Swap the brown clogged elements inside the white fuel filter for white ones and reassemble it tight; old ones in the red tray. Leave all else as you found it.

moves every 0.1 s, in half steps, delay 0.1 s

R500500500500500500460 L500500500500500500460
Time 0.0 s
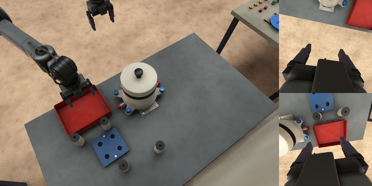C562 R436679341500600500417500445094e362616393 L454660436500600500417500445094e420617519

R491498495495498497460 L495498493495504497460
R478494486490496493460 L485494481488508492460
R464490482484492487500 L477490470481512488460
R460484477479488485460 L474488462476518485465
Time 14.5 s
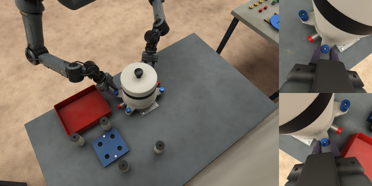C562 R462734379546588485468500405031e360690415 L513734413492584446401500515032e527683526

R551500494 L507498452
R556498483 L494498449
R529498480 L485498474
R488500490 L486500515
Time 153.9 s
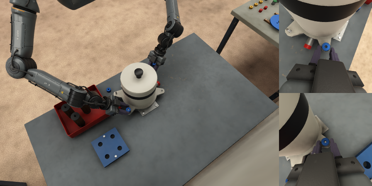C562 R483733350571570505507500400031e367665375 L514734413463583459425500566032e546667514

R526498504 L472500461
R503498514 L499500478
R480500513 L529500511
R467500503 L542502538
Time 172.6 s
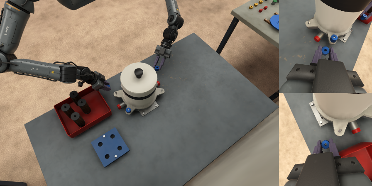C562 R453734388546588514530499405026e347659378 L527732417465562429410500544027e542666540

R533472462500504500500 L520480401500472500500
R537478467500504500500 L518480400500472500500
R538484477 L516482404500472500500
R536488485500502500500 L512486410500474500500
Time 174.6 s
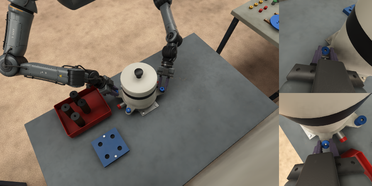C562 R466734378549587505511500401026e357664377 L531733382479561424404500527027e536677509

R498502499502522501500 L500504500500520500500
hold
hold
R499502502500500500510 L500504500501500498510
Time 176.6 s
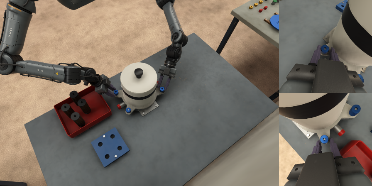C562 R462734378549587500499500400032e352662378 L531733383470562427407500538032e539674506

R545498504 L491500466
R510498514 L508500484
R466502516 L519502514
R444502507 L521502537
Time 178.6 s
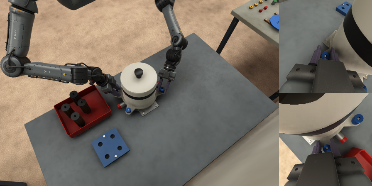C562 R468734379549587499498500400032e359666378 L530733378469561427408500539032e538674500

R457502497 L509502534
R491502485 L493500519
R531500484 L480498487
R555498492 L479500466
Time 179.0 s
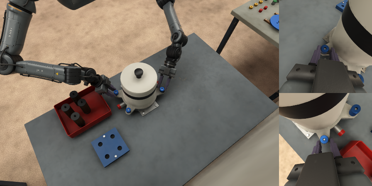C562 R462734378549587500499500400032e352662378 L531733383470562427407500538032e539674506

R545498504 L491502466
R510498514 L506500483
R469500516 L519500512
R444502507 L521502534
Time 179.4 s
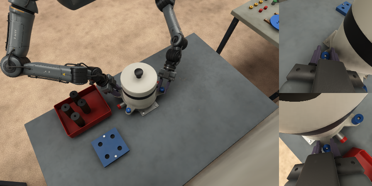C562 R468734379549587499498500400032e359666378 L530733378469561427408500539032e538674500

R455502496 L509502534
R490502486 L493500519
R534500484 L481498488
R557498491 L479498466
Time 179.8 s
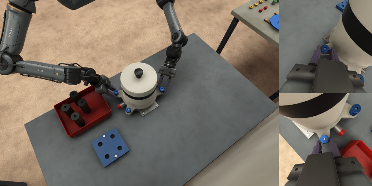C562 R462734378549587500499500400032e352662378 L531733383470562427407500538032e539674506

R543498503 L491500466
R510498514 L507500481
R469500516 L519502512
R444502510 L521502534
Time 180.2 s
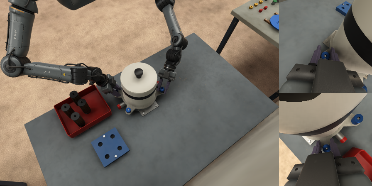C562 R468734379549587499498500400032e359666378 L530733378469561427408500539032e538674500

R455502496 L509500534
R490502486 L493500519
R533500485 L481500488
R556498493 L479500466
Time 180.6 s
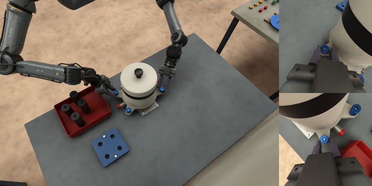C562 R462734378549587500499500400032e352663378 L531733383470562427407500538032e539674506

R543498503 L491500466
R510498514 L508500484
R467502515 L519502512
R445502508 L521502534
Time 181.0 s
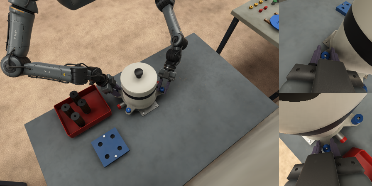C562 R468734379549587499498500400032e359666378 L530733378469561427408500539032e538674500

R457502497 L509500534
R490502486 L493500519
R531500484 L480500487
R555498492 L479500466
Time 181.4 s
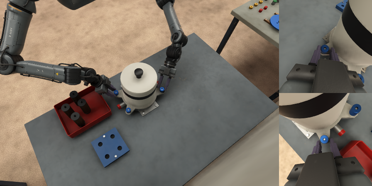C562 R462735378549587500499500400032e352663379 L531733383470562427407500538032e539674506

R545498504 L491500466
R510498514 L506500483
R467502515e472484499 L519502512
R444502507 L521502534
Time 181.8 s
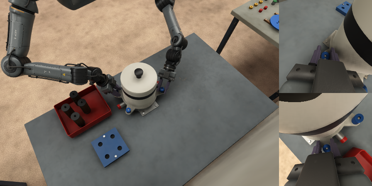C562 R468734379549587499498500400032e359667378 L530733378469561427408500539032e538674500

R455502496 L509500534
R488500485 L493500519
R531498484 L481500488
R556500493 L479500466
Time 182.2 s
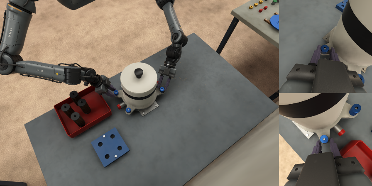C562 R462735378549587500499500400032e352662378 L531733383470562427407500538032e539674506

R547498504 L491500466
R513498513 L506500483
R469500516 L519500512
R447500509 L521502534
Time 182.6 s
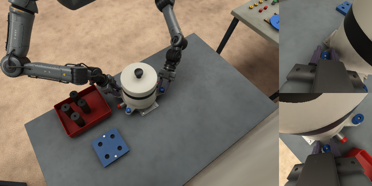C562 R468734379549587499498500400032e359666378 L530733378469561427408500539032e538674500

R472502504 L509502534
R511502497502496501500 L493500519
R521502497502484501500 L481498488
R511500497500470500500 L479500470
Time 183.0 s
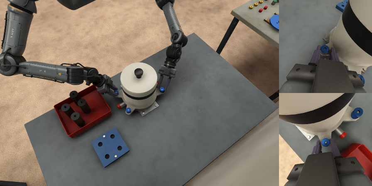C562 R465734379549587501501500400031e355664378 L531733383470562427407500538032e539674506

R497500498500464500500 L490502482
R496500500500466500500 L506502506
R501500503500480500500 L509502515
L506500509
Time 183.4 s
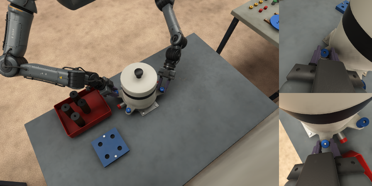C562 R465734378548587512525500403031e359663375 L531734381470562427408500538032e538675503

hold
hold
L490500489
R499500502 L484500480
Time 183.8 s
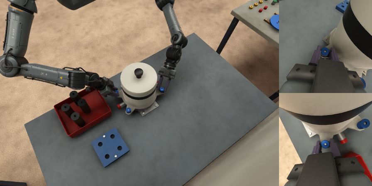C562 R465734378547587512526500403031e359663375 L531733381470562427408500538032e538674504

L496500481
L509500489
L520500513
L521500534
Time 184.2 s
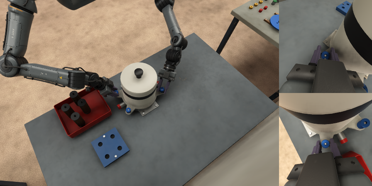C562 R465734378547587512526500403031e359663375 L530733378469561427408500539032e538674500

L509500534
L492500516
L478500486
L477500465
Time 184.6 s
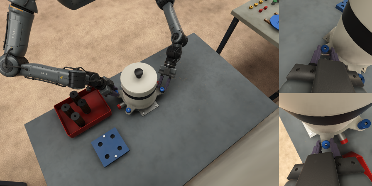C562 R466734379547587513526500403031e359663375 L531733383470562427408500538032e538675506

L490500468
L508500484
L522502514
L521500534
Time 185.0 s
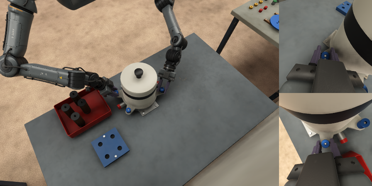C562 R465734378547587512526500403031e359663375 L530733378469561427408500539032e537674500

L509500534
L492500516
L480500487
L479502466
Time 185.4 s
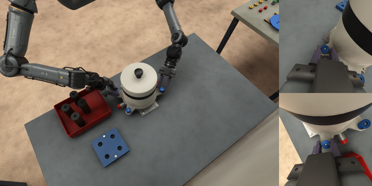C562 R466734379547587513526500403031e359663375 L531733383470562427408500538032e538675506

L490500468
L508500484
L522500514
L521500534e516492531
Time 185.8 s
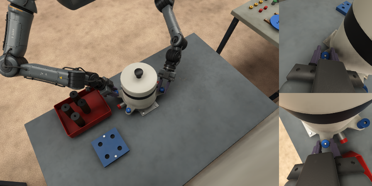C562 R465734378547587512526500403031e359663375 L530733378469561427408500539032e537674500

L509500534
L493500519
L479500489
L478500467
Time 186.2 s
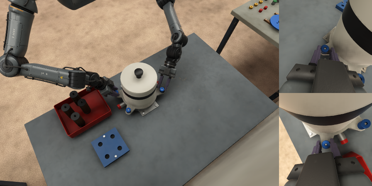C562 R466734379547587513526500403031e359663375 L531733383470562427407500538032e539674506

L489500479
L505502503499500502500
L509502513499486502500
L507502507500472500500
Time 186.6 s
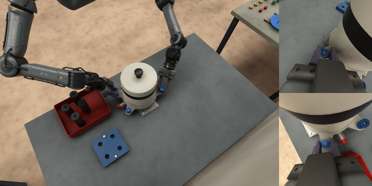C562 R465734378547587512526500403031e359663375 L531734381471561426407500536032e538674503

L502502501500464500500
L501498498500466500500
L500498500500478500500
hold
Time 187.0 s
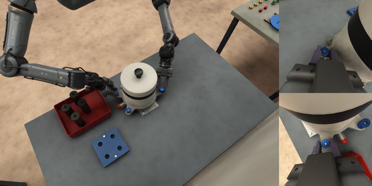C562 R465734379547587512526500403031e359663375 L531734381489562422401500513032e534679510

hold
hold
R500500500500498500469 L500502500500500500469
hold
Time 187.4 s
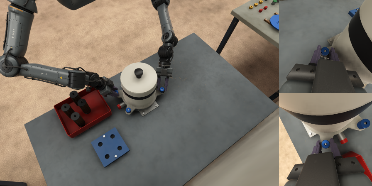C562 R465734379547587513526500403031e359663375 L531733381491562422401500511032e533680511

L500500500
hold
hold
hold
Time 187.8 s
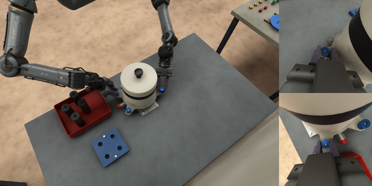C562 R465734379547587513526500404027e359663375 L531734381491562422401500511032e533680511

hold
hold
R500500500500502500500 L500500500500504500500
R500500500502514501500 L498500499500516500500
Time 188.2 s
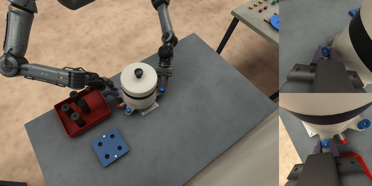C562 R465734379547587513526500404026e359663375 L532734381491562422401500512027e533680511

R501500498502528501500 L498502499500528500500
R501500498500534500500 L498502499500534500500
R499500497500534500500 L498502499500536500500
R498500499500536500500 L498502499500536500500
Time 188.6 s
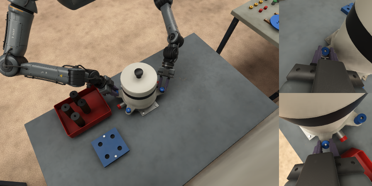C562 R466734378549587504508500400026e358664377 L531734381475561425405500531027e536677507

R498500499500538500500 L497502501501536498500
R499500497502536501500 L497502501501536498500
R501500498502534501500 L499502502500534500500
R501500498500522500500 L500500500500522500500
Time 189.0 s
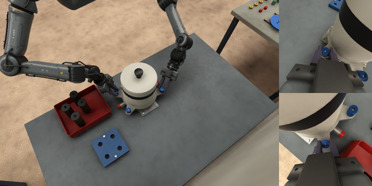C562 R465734378548588492482500402026e356666379 L531734381457561434416500555027e541670498

hold
hold
R500500500501502498519 L502500501500502500519
hold
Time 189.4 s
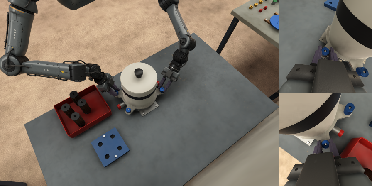C562 R465734378547587488476500403026e356667380 L531734381453561436420500559026e542668493

hold
L500500500
hold
R500500500
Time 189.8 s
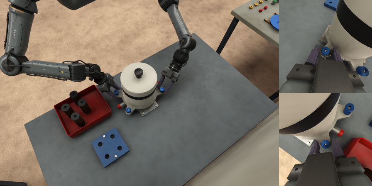C562 R465734378548587488476500403045e356667381 L531734382452561437420500560045e542668493

R500496500 L500496500
R497478501 L504482505
R493460500 L506466509
R489452488499502502500 L510458514
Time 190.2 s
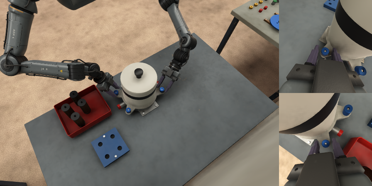C562 R465731378548587488476501403045e355667380 L531731382452561437420500560045e542667493

R484454473499506502500 L515456517501498498500
R479458447500512500500 L527452524503494499500
R473464424501518498500 L538448533503492499500
R470462413499522494500e469456485 L545450540504490498500
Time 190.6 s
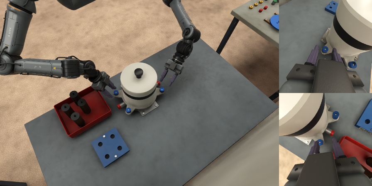C562 R461721370547587485469500405045e353661377 L536721387455562436418500557045e546665500

R470460413497524493500 L548452544505490496500
R472458414497526493500 L548454547505490496500
R473454415495526492500 L550454548507488497500
R472450416495526490500 L551452546507488497500
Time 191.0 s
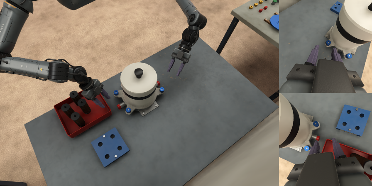C562 R454712350547584475452500412045e347653374 L547710397462566435414500551045e551660511

R471448415493526489500 L549452545507488497500
R472446416490526489500 L548452547507488497500
R476446418490524489500 L547452546507488497500
R479446421490522489500 L544450542507488497500
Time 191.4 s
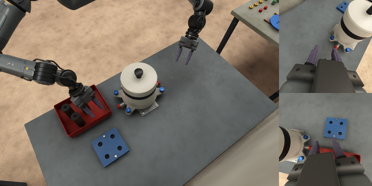C562 R448701332548579461436500423045e341645374 L558699407470570435409500542045e555654521

R479446425489520491500 L537452535507490497500
R486452444491516492500 L526458523506494499500
R491460461494510494500 L515466514
R496478481 L507482507
